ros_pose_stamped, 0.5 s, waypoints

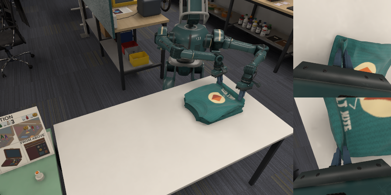R 300 256 93, 12 27 -95, 54 -83 -17, 8. L 472 370 98, 27 -7 -96, 53 -82 21, 7. Base. Camera 1656 -120 1084, -74 -10 -66, -13 99 -1
right_pose: {position: {x: 0.3000, y: 0.2562, z: 0.0931}, orientation: {x: -0.951, y: -0.271, z: -0.095, w: 0.117}}
right_gripper: {position: 0.0077}
left_pose: {position: {x: 0.4723, y: 0.3700, z: 0.0977}, orientation: {x: 0.947, y: 0.289, z: 0.119, w: 0.073}}
left_gripper: {position: 0.0065}
base: {forward: 0.0000, left: 0.0000, turn_left: 0.000}

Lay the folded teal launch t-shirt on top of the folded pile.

right_pose: {position: {x: 0.2992, y: 0.2555, z: 0.0851}, orientation: {x: -0.951, y: -0.270, z: -0.095, w: 0.121}}
right_gripper: {position: 0.0042}
left_pose: {position: {x: 0.4723, y: 0.3700, z: 0.0897}, orientation: {x: 0.947, y: 0.289, z: 0.119, w: 0.073}}
left_gripper: {position: 0.0044}
base: {forward: -0.0001, left: 0.0001, turn_left: 0.000}
